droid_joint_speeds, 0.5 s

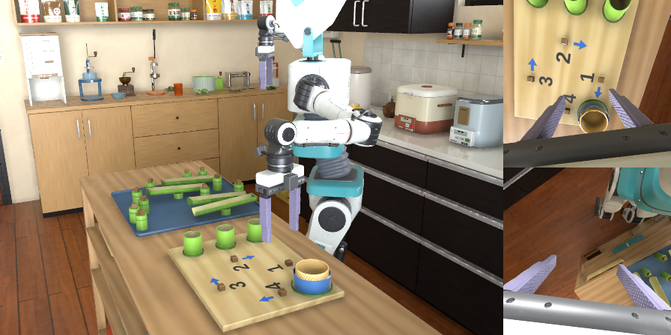R joints 145 63 -106 121 -51 106 -120, 299 -270 374, 0 0 -100, 0 100 0, 128. L joints 106 131 -94 86 -102 97 -79, 61 716 133, -1 0 -100, -54 -84 0, 91. Torso joints 387. Base. Camera -137 1858 656, 22 -93 -29, -97 -23 -1

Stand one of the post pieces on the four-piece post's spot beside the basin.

[0.00, 0.00, 0.00, 0.00, 0.00, 0.00, 0.00, 0.00, -0.10, -0.20, -0.08, 0.56, 0.17, -0.03, 1.05, 0.29, -0.002, 0.000, 0.000, 0.000]
